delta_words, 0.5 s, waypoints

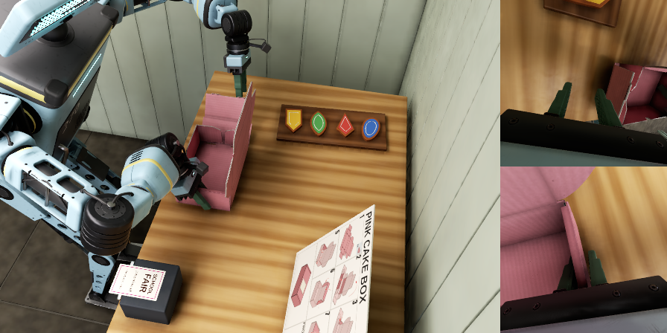R -124 1092 791, 48 86 -17, -24 -6 -97, 17. L -33 1017 1167, 5 92 -38, -24 -36 -90, 40. Base. Camera 1118, 0 77 64, 100 1 0

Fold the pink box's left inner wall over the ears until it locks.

R right 2 down 7 near 2 tipnear 1 cw 1 tipright 1 close 1 L left 8 up 1 near 43 tipaway 0 B500500500
